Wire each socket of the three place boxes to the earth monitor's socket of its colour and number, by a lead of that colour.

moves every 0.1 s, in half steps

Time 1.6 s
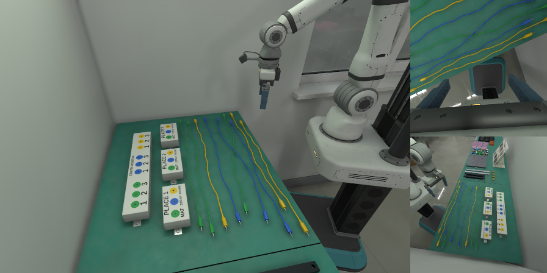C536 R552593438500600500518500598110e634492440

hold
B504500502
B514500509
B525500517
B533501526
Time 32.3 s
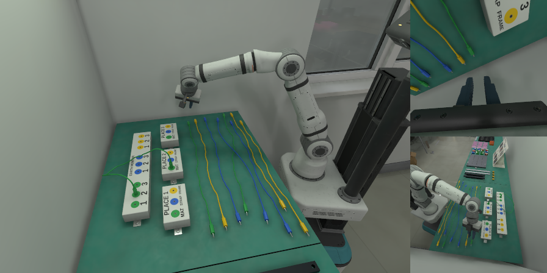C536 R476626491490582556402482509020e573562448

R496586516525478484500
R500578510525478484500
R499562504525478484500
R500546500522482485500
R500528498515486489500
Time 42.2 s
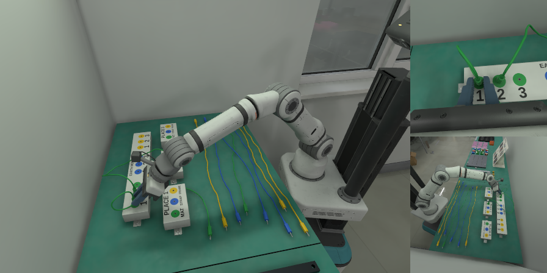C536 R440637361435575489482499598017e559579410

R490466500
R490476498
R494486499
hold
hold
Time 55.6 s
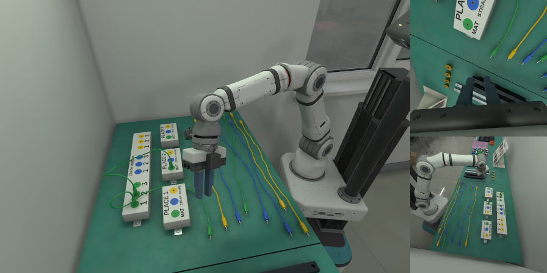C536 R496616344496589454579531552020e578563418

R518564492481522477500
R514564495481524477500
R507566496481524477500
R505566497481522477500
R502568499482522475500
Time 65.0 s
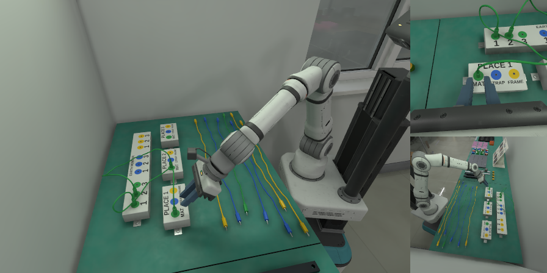C536 R481627354436576490480496598020e587560415

R549402525517484488500
R539410541522482485500
R532418562523480483500
R521438582523480481500
R510462599525480484500
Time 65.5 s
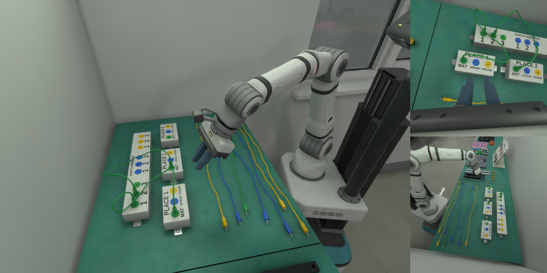C536 R490606370450586496461481590020e595555424

R501484610525480484500
R496492614525480484500
R494498614525482484500
R494500614525482484500
R494500616525480484500
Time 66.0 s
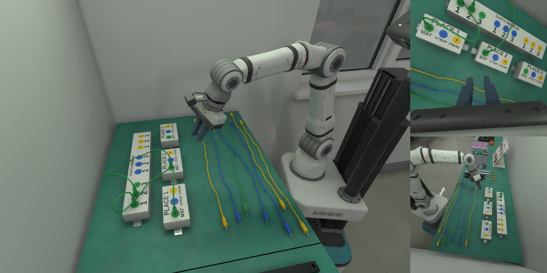C536 R490605401463593508441470575020e596554432

R494500614525480484500
R494502614525480484500
R494502614525480484500
R494504614525482484500
R493506612525482484500
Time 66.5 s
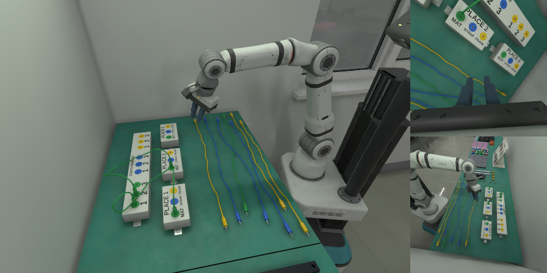C536 R488605432475594523423467555020e593554437

R493506612525480484500
R493508612525480484500
R495512612524480485500
R495514610524480485500
R493518610525480484500
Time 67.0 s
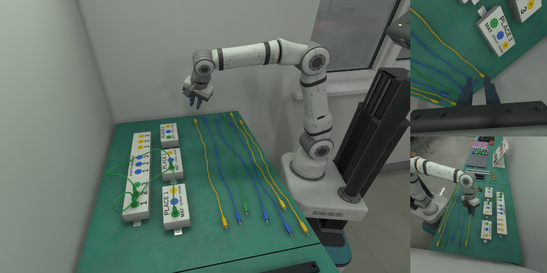C536 R487608462484591539410470532020e589555441

R494524608525480484500
R494532606525480484500
R495540602524480485500
R493556593524480485500
R494570581525480484500
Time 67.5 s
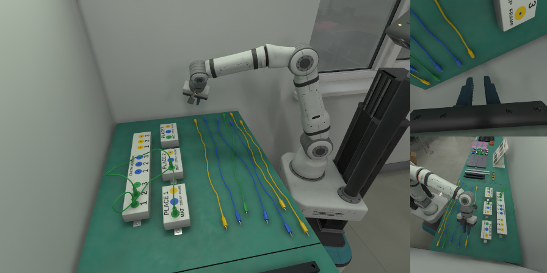C536 R485620490488582556402480508020e583557447

R496582565525480484500
R496596549524480485500
R499594531522480485500
R499578514523480483500
R499558504520482486500
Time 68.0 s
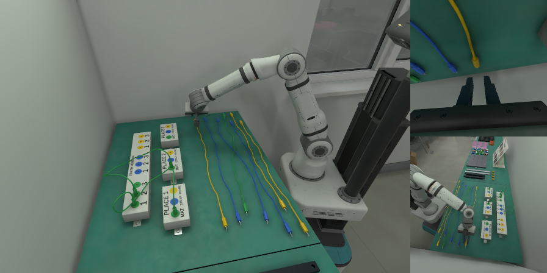C536 R484643500489570571401497487020e574561449

R500538500515486491500
R500518498510492494500
R500506498
hold
hold
hold
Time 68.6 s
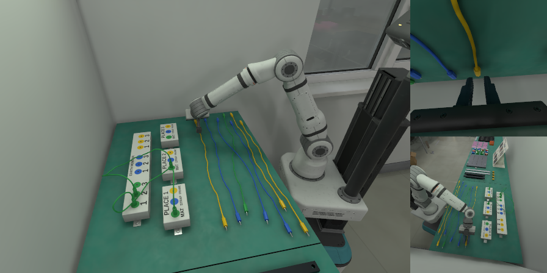C536 R484646499487566574402501482020e572563448

R502510500498502500500
R504518499
R502520499
R500514500
R500508500
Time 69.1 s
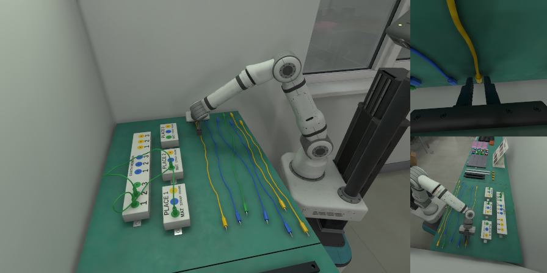C536 R485650499488567574401501483020e570564448

R500504500500502502500
R500502500
hold
hold
R502498500500500500480
hold
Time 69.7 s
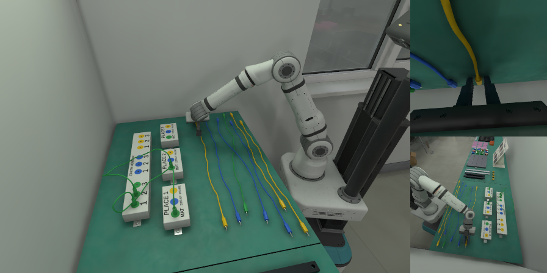C536 R485651499488567573401500484020e570564448

R500500500
hold
hold
hold
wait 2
R500490500
